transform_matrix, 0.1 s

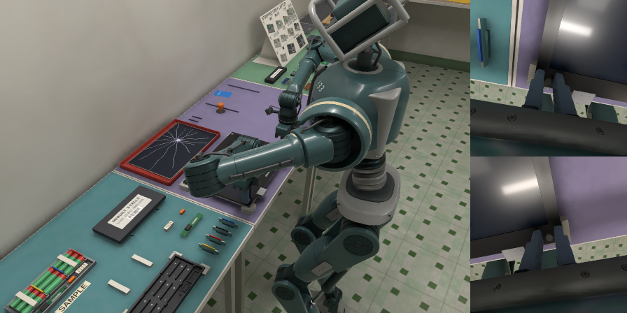R 271 -182 46, 0 0 -100, -8 -100 0, 18. L 297 137 46, -1 -1 -100, -8 -100 1, 14. Base. Camera -59 1031 937, 33 -73 -60, -92 -40 -1
right matrix: 0.997 -0.079 0.003 0.271 -0.079 -0.997 -0.005 -0.182 0.004 0.005 -1.000 0.046; gripper: 0.018
left matrix: 0.997 -0.077 -0.006 0.297 -0.077 -0.997 -0.005 0.137 -0.005 0.006 -1.000 0.046; gripper: 0.014
base: 0.000 0.000 0.000

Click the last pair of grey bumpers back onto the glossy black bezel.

right matrix: 0.997 -0.079 0.002 0.270 -0.079 -0.997 -0.007 -0.182 0.002 0.007 -1.000 0.046; gripper: 0.026
left matrix: 0.997 -0.077 -0.005 0.297 -0.077 -0.997 -0.003 0.138 -0.005 0.004 -1.000 0.045; gripper: 0.026
